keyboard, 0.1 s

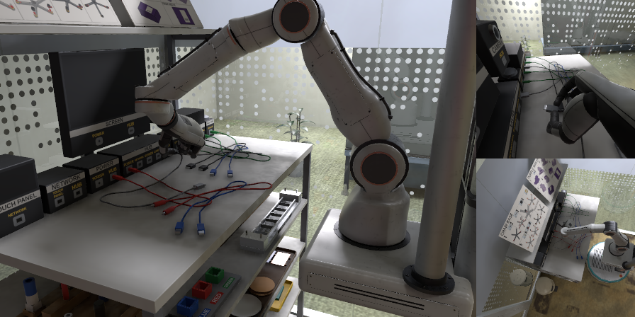R -201 362 1202, -31 85 43, 81 0 59, 3, tips 25 48 154, 27 82 157, 9 64 89, -15 60 80, -31 59 73. Base. Camera 415, 0 30 95, 100 1 0

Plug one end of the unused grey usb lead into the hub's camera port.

> a4 w12 q4 x3
